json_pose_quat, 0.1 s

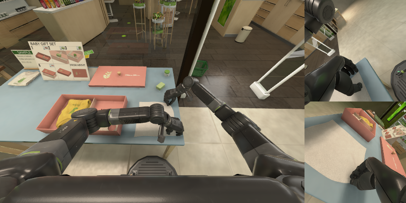R 502 -120 15, 0 0 -100, 2 100 0, 0, tips 15 38 126, 23 52 126, 3 48 125, -12 47 122, -27 49 109. L 281 -124 28, 0 1 -100, 3 100 1, 32, tips 15 -23 125, 21 -70 125, 4 -70 126, -13 -71 122, -28 -73 109. Base. Head 0 52. Camera 74 -1 615, 60 0 -80, 0 -100 0
{"right": {"position": [0.502, -0.120, 0.015], "rotation": [0.002, 0.012, 1.000, -0.001], "gripper": 0.000, "thumb": [0.015, 0.038, 0.126], "index": [0.023, 0.052, 0.126], "middle": [0.003, 0.048, 0.125], "ring": [-0.012, 0.047, 0.122], "little": [-0.027, 0.049, 0.109]}, "left": {"position": [0.281, -0.124, 0.028], "rotation": [0.002, -0.013, -1.000, -0.004], "gripper": 0.032, "thumb": [0.015, -0.023, 0.125], "index": [0.021, -0.070, 0.125], "middle": [0.004, -0.070, 0.126], "ring": [-0.013, -0.071, 0.122], "little": [-0.028, -0.073, 0.109]}, "base": [0.000, 0.000, 0.000], "head": [-0.002, 0.909]}

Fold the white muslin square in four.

{"right": {"position": [0.502, -0.121, 0.012], "rotation": [0.002, 0.012, 1.000, -0.002], "thumb": [0.019, 0.075, 0.108], "index": [0.019, 0.032, 0.117], "middle": [0.005, 0.039, 0.121], "little": [-0.027, 0.050, 0.109]}, "left": {"position": [0.282, -0.124, 0.027], "index": [0.022, -0.070, 0.126], "little": [-0.027, -0.072, 0.109]}}
